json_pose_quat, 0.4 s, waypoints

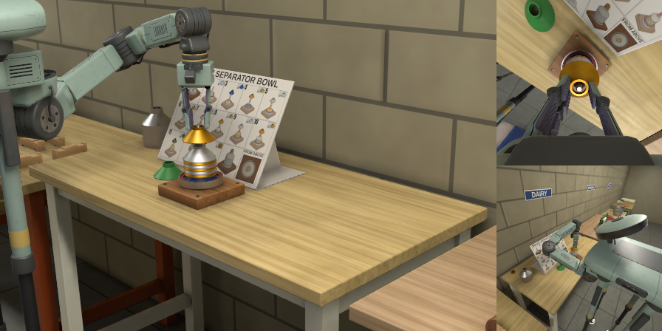R 551 -244 195, 0 0 -100, 71 -71 0, 31. Base. Camera -437 -1724 645, 58 75 -31, 79 -62 -3
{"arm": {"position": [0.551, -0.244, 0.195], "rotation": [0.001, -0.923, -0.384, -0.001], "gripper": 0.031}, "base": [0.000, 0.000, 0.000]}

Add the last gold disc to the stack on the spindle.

{"arm": {"position": [0.551, -0.244, 0.160], "rotation": [0.000, -0.923, -0.384, 0.000], "gripper": 0.020}}
